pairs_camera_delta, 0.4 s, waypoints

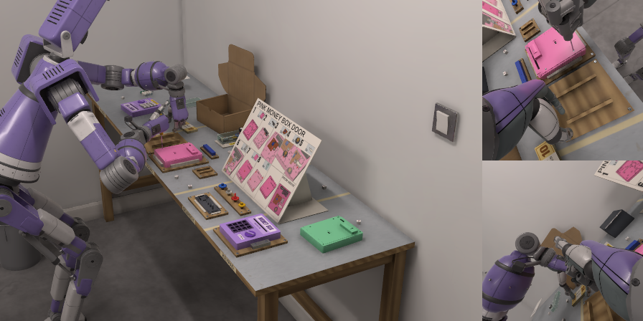R -321 -186 2579, -16 -48 86, 98 -16 9, 0, tips 66 95 80, 23 44 59, 5 42 50, -12 41 47. L -279 -145 2711, -30 52 80, -43 -82 38, 18, tips 15 -24 124, 15 -70 125, 7 -43 74, -10 -40 66. Base. Camera 1122, 0 -90 -44

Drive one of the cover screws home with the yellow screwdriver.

R: position x=-1 y=+5 z=+4 rotation rx=-0.3 ry=+0.0 rz=+0.1 thumb thumb_x=-1 thumb_y=+1 thumb_z=+0 index index_x=+0 index_y=+4 index_z=-3 middle middle_x=+0 middle_y=+4 middle_z=+2 ring ring_x=+0 ring_y=+3 ring_z=-1 | L: position x=+0 y=+0 z=+0 grip=+1 thumb thumb_x=+0 thumb_y=+0 thumb_z=+0 index index_x=+0 index_y=+1 index_z=+0 middle middle_x=+0 middle_y=+0 middle_z=+0 ring ring_x=+0 ring_y=+0 ring_z=-1 | base forward=+0 left=+0 turn_left=+0.0
